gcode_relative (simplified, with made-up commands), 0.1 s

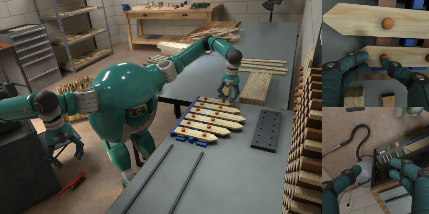R 331 -413 144, 0 0 -100, -4 100 0, 48, tips 0 -33 145, 12 32 147, -12 32 146. L 366 419 70, -9 -4 -100, -91 -40 10, 20, tips 0 18 144, 12 -20 146, -12 -20 147. Base. Camera 1058 -493 691, -71 49 -50, 61 79 -9

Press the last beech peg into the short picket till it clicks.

T1 G91 G1 X0.0 Y0.0 Z0.0 A0.0 B0.0 C0.0 S47.7
T2 G91 G1 X-0.1 Y0.0 Z10.2 A0.1 B-0.1 C0.2 S26.9
T2 M100 (thumb) 0.0 1.2 0.9
